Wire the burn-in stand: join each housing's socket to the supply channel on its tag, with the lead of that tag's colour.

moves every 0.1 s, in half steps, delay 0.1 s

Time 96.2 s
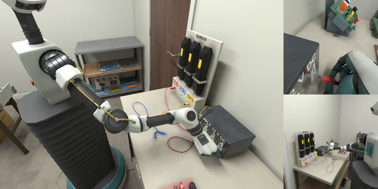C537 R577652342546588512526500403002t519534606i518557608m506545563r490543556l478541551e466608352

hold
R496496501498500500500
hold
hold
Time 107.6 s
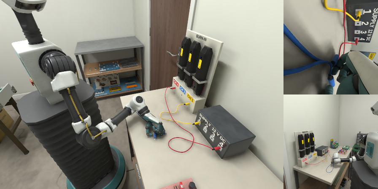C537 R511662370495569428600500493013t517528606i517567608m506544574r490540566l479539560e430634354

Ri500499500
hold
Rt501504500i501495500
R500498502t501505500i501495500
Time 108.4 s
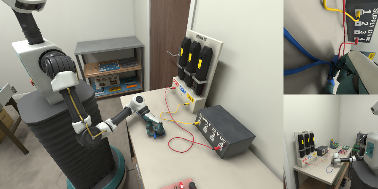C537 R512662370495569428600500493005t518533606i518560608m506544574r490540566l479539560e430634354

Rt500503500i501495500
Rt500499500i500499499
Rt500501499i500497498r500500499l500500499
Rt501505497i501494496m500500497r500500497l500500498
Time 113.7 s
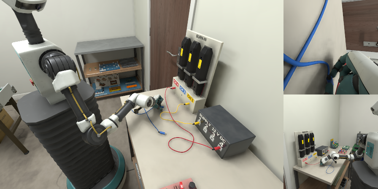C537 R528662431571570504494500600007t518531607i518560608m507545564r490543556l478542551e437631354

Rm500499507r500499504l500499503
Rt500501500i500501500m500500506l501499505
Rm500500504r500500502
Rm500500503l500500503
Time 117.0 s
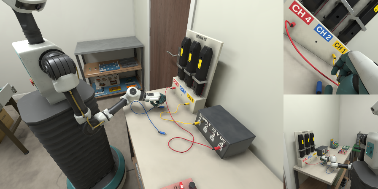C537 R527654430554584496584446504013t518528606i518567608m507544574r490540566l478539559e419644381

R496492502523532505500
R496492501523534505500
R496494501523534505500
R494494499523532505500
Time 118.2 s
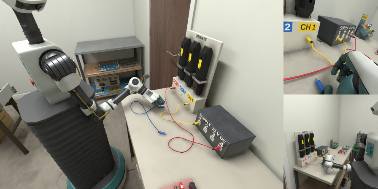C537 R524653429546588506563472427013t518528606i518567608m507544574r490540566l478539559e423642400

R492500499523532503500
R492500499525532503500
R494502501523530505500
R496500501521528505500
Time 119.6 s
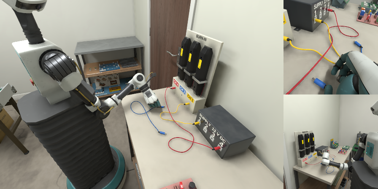C537 R522655429546588514530500404013t518528606i518567608m507544574r490540566l478539559e429640406

hold
hold
R509510505
R519522510
R524532511500498500500
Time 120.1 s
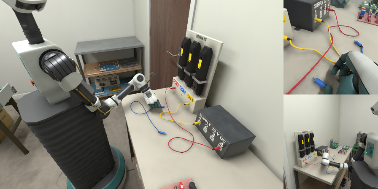C537 R523656430546588514530500404013t518528606i518567608m507544574r490540566l478539559e430640406

R519532510
R513528504
R506518501
R500508500
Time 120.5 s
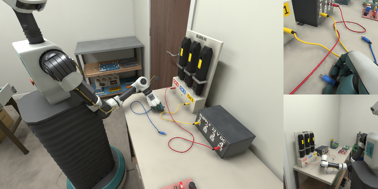C537 R527663431545588514530500405013t518528606i518567608m507544574r490540566l478539559e432639406

hold
hold
hold
Rt500505500i501495500
hold
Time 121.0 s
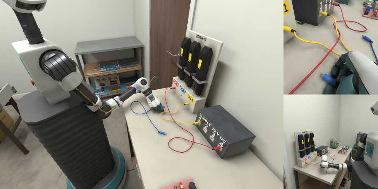C537 R527664431545588514530500405013t518528606i518567608m507544574r490540566l478539559e432639406

R498494500i500495500
Ri500495500
Ri500495500
Rt500502500i501495500
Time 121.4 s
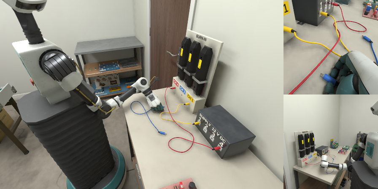C537 R527663431545588514530500405004t518533607i518560608m507544574r490540566l478539559e432639406

Rt500499499i500499499
Rt500502498i500497498m500500499r500500499l501501499
R498498502t501506496i501495496m500500497r500500497l501501497
Rt501507497i501494497
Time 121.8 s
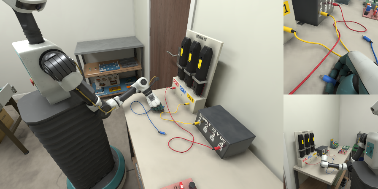C537 R527663431545588514530500405003t518533606i518558608m507544573r490540565l479539559e432639406

Rt501506498i502493497m500500497r500500497l500500497
Rt500506498m500500497r500500497
Ri501492497m500500497l500500498
Rt501507497i500492496m500500497r499500497l501501498
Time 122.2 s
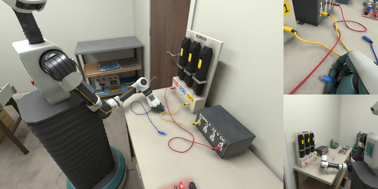C537 R527664431545588514530500405001t517534606i520557608m507544569r491540561l479540555e432639406

hold
Rm500500497r500501497l500501498
hold
Rm500500497r500501498l500501498
R498492500
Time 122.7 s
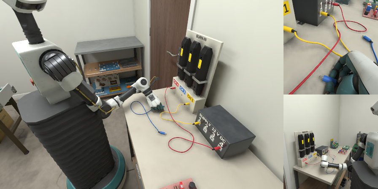C537 R527664431545588514530500405001t517534606i518557608m507544565r490541558l479541552e432639406

R500470500504500499500
R505446505506502499500m500501499r499501499
R527430519510502501500
R551430534514502502500
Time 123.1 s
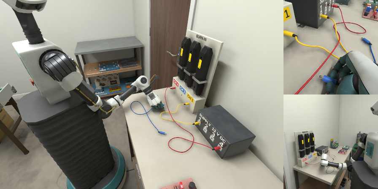C537 R528658432546587516530502405001t517534606i518557608m507544563r490542556l479542551e433638407

R574444545516502502500
R585464552516504502500
R583490550516502500500
R572506541514502500500
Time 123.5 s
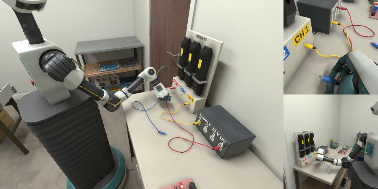C537 R542648440545586524528512405002t517534606i518557608m507545563r490542556l478542551e447630414

R552522526510502501500
R534526516506502499500
R513520506
R502506502
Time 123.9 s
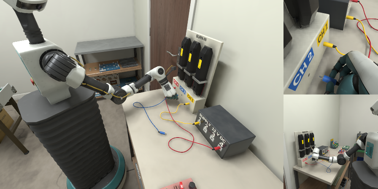C537 R554652447544584530526520406002t517534606i518557608m507545563r490542556l478542551e456622419

hold
hold
R504494503500498502500
R513494506501496504500
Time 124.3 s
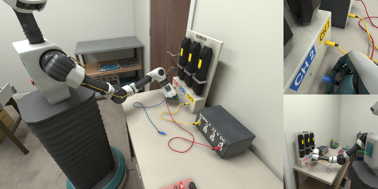C537 R555653447545584530526520406002t517534606i518557608m507545563r490542556l478542551e456622419

R517492508501496504500
R513494506498498502500
R504494503498498502500
hold
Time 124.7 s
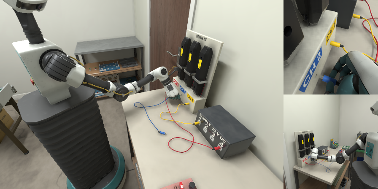C537 R558653448542585531528520406002t517534606i518557608m507545563r490542556l478542551e459618421

hold
R498496498
hold
R502496500t502507498i502492495r500501500
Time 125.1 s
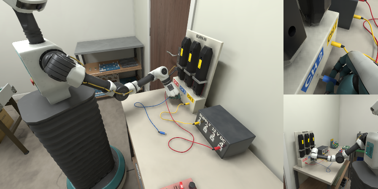C537 R558653448541586531528520406002t517534606i518557608m507545563r490542556l478542551e459618421

R504496501
R506496503
R506494503
R504494501
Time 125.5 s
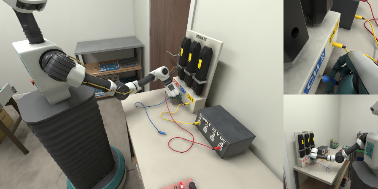C537 R559653449541586531528520406002t518534606i519557608m507545563r490543556l478542551e460616422

R504494501
R504494501
hold
R498496500
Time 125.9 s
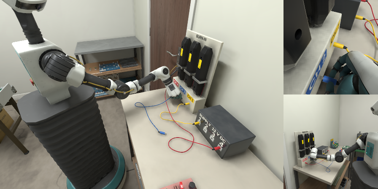C537 R560653449541586531528520406002t517535606i519557608m507545563r490543556l478542551e461615422

R496496502
hold
hold
hold
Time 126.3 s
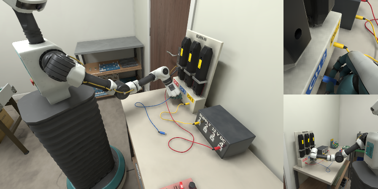C537 R560653449541586531528520406002t517534606i519557608m507545563r490543556l478542551e461616422

hold
R498494502t503509496i501489493
R498492502500502500500t504516492i503484489m500500501
R499490504500504502500t504519489i504482487
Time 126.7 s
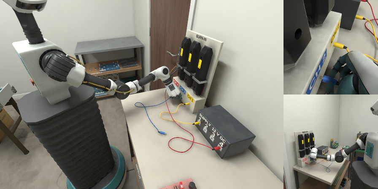C537 R560653449541586531528520406002t517534606i518557608m507545563r490543556l478542551e461616422

R501490504i504481487m499500500
R505490505t504519489m500500499
R509490505
R511490505500500498500i505480486
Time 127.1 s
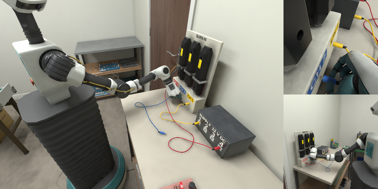C537 R560652449541586530526521406001t517535606i519557608m506545563r490543556l478542551e462614423

R509492507
R511492507
R513492508
R513490508
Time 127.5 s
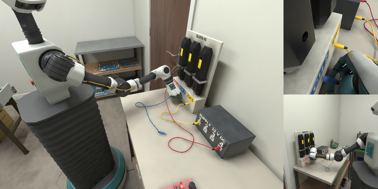C537 R561652449541586529526520405001t517535606i518557608m507545563r490543556l478542551e463612424

R515490510
R515490510
hold
Rt504519488i505480486
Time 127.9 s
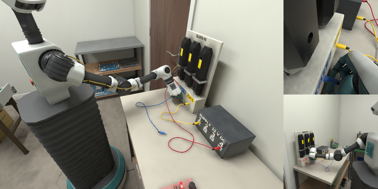C537 R562653450541587529526520405001t516535606i518557609m507545563r490543556l478542551e464611425

hold
hold
R502490504t504518490i504481487
R494490501
R492492501t504516490i504482488
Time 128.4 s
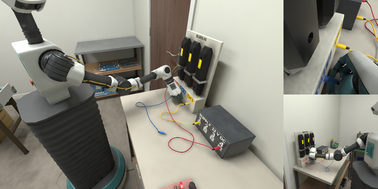C537 R562652450541586530526520405000t516536606i518557609m507545563r490543556l478542551e463611425

R490492501
Rt503515491
Ri504483489
R494492501
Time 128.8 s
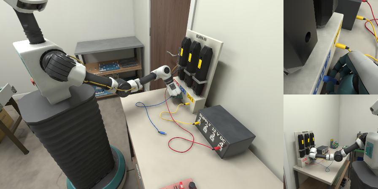C537 R562652450541586530526520406000t517536606i518557609m507545563r490543556l478542551e462613424

hold
R496494499
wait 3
Rt501513493i503486491
Rt500506497i501494497
Rt500499500i500501500
Rt500497500i499503500
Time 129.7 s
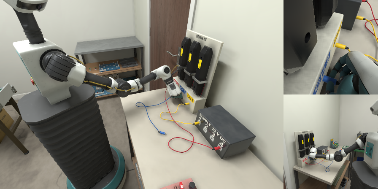C537 R562652449541586530526520406001t517535606i518557609m507545563r490543556l478542551e462613424

Rt500495500i499505500
R496498501t500491501i499509499m500499504r500499502l500499501
Rt500495500i499507499m500499506r500498506l501498505
Ri500503499m500500506r500500505l500499504
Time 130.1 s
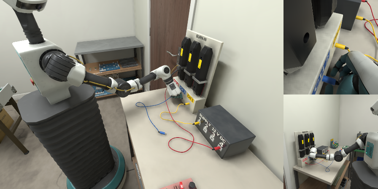C537 R561652449541586530526520406012t517528607i517565609m507544565r490542557l478541552e462613424

Rm500500506r500499503l500499503
Rm500500505r500500502l500500502
Rm499500504r500500502
Rr500500502l500500502
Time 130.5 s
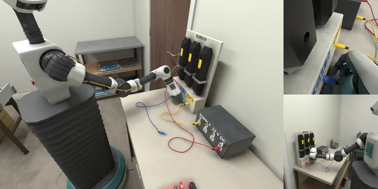C537 R561652449541586530526520406013t517527606i517567608m507544573r490541562l478540556e462613424

Rm500500501r500500502
Rr500500502l500500502
Rr500500502l501500501
Rr500499501l501500501
R496494499r500499501
Rl500499501
hold
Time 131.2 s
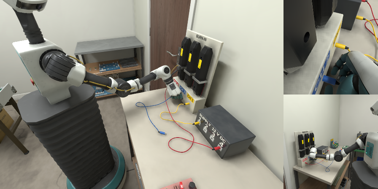C537 R561652449541586530526520406013t517527606i517567608m506544574r490540566l479540559e462613424

hold
R483476496500504500500t500497500i499502500
R468456488500508500500
R452446470500514498500t500498500
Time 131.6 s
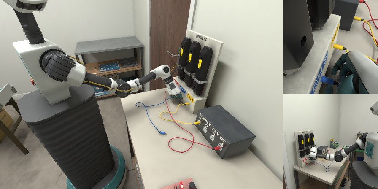C537 R560649449542586529525520405015t517526606i517568608m506544574r490540566l478539560e462614423

R443452449498520496500
R440464427495522495500
R443478417495520495500
R446490408493516495500
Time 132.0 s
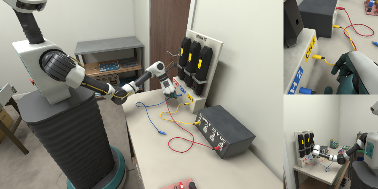C537 R549641437548585522513518402017t517525606i517569608m506544574r490540566l478539560e457622418

R450498406493512493500
R450504406493508493500
R450508408491506495500
R450512408491502495500
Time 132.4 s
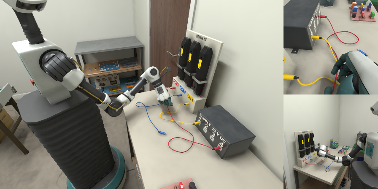C537 R539642418553583515506514401017t517525606i517569608m506544574r490540566l478539560e450631402

R452516409492498497500
R452520407490494499500
R452522409490492499500
R452524409490490501500
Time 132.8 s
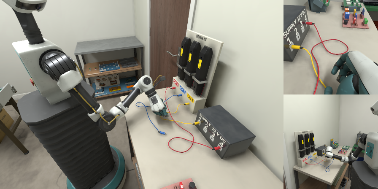C537 R530646399554583511509507401017t517525606i517569608m506544574r490540566l478539560e443636379

R455524413491488505500
R460522422491486507500
R463520434493488509500
R471518447495490509500
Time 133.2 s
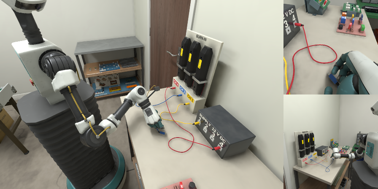C537 R521651382551585510517501402017t517525606i517569608m506544574r490540566l478539560e438628350

R479512462495492507500
R488506481497494504500
R496500497
hold
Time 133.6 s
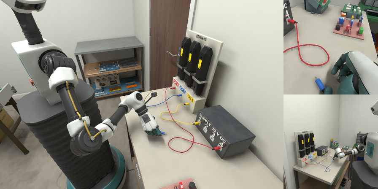C537 R517654374547588511522500403017t517525606i517569608m506544574r490540566l478539560e439613332

hold
hold
hold
R501500504
R501500506
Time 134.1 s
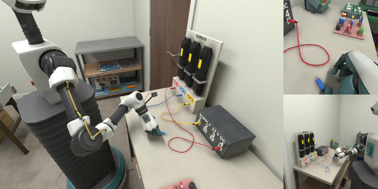C537 R517654375547588511522500403017t517525606i517569608m506544574r490540566l478539560e440613332

hold
hold
R501498504
hold
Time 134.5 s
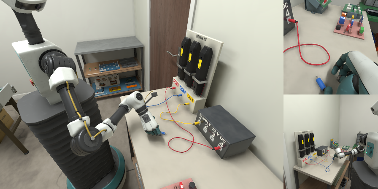C537 R517654375547588511522500403017t517525606i517569608m506544574r490540566l478539560e439614332

R505502505500502500500
R515514508500504500500
R521528509500504500500
R521536509500506500500
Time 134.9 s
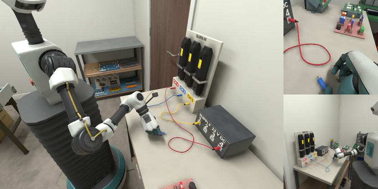C537 R519655375547588510521500402017t517525606i517569608m506544574r490540566l478539560e438618335

R517534508500506498500
R511526505500504498500
R506518501
hold
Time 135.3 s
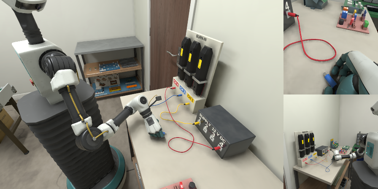C537 R522663376547588508518500402017t517525606i517569608m506544574r490540566l478539560e435626344

hold
Ri500501500
hold
Rt501505500i501495500
R498496502
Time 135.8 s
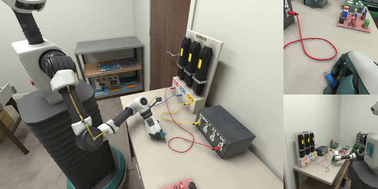C537 R523664376548588508518500402017t517525606i517569608m506544574r490540566l478539560e435627345

Rt500504500i500495500
Ri500495500
Rt500502500i501495500
Rt500502500i501495500
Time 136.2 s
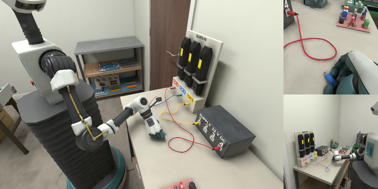C537 R523664376548588508518500402008t517530606i518562608m506544574r490540566l478539560e435627345

Rt500502500i501495500
Rt500501499i500498499l501500499
Rt500504498i500496497m500500498r500500497l501501498
Rt501507497i501494496m500500497l501500497
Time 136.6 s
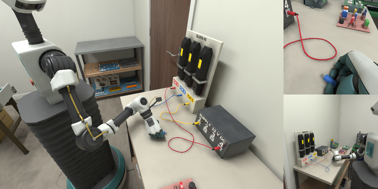C537 R523664376548588508518500402005t517531606i519558608m506544574r490540566l479539559e435627345

Rm500500497r500500497l501500497
Rt501507498i501493497m500500497r500500497
Ri501492497m500500497r500500497l501500497
Rm500500497r500500497
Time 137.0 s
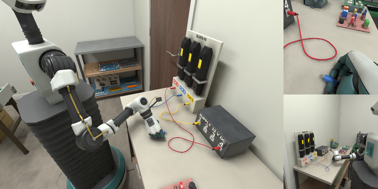C537 R523664376548588508518500402002t517534605i518557608m507544570r490540562l479539556e435627345

Ri502492496m500500497r500500497l500500498
hold
Rt501507497m500500497r500501498l500501498
hold
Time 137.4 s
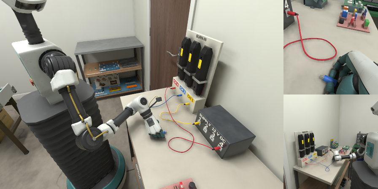C537 R523663376548588508518500402002t517534606i519557608m507544566r490540559l479539553e435627345

Rm500500497r500501498
R504490501
R512472502502498502500m500501498r500501499l500501499
R533462502504494503500
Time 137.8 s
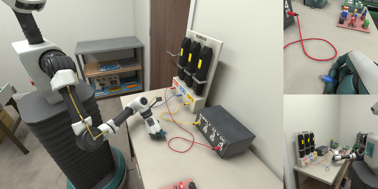C537 R523663376547588509518500402001t517534606i520557608m507544563r490541557l479540552e435626345

R566472498505492505500
R594484492507490505500r499501499l500501499
R605486487511492505500
R606478480512492502500
